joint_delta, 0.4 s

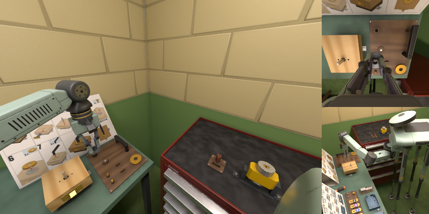R joints -55 114 73 100 63 101 114, 683 -11 127, 0 0 -100, 25 -97 0, 16. Torso joints 618. Base. Camera 232 -53 475, 75 -51 -42, -57 -82 0

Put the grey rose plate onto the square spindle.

R387478451539498533559484 B500500500
